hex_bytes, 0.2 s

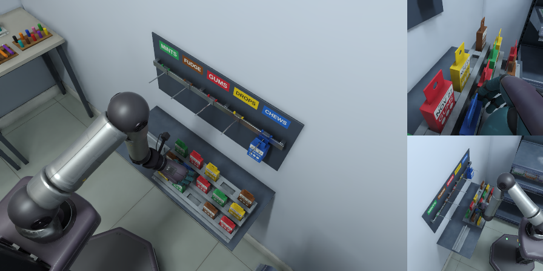R -22 1043 527, 35 84 42, 77 0 -64, 54, tips 16 13 124, 21 82 126, 4 82 125, -12 78 121, -28 80 109. Base. Camera 1144, 4 83 56, 100 -4 0

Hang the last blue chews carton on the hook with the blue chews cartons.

8008008008008008009A28008157F07FC7D37F48007D77F98007DE8007FF7DC800800800800
